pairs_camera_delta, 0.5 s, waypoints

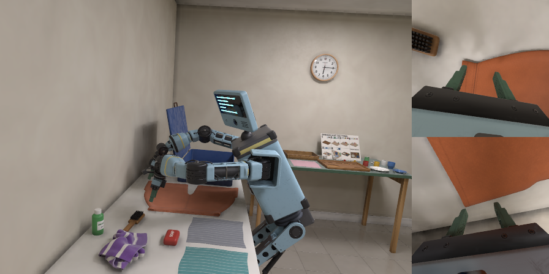R -377 269 2001, -40 90 17, -6 16 -99, 60. L -294 335 1619, -31 94 17, 6 -16 99, 60. Base. Camera 662, 6 -99 -16

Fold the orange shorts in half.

R: position x=-23 y=+40 z=+7 rotation rx=+0.4 ry=-0.1 rz=+0.2 | L: position x=-15 y=+40 z=+6 rotation rx=+0.0 ry=+0.0 rz=-0.1 | base forward=+0 left=+0 turn_left=+0.0
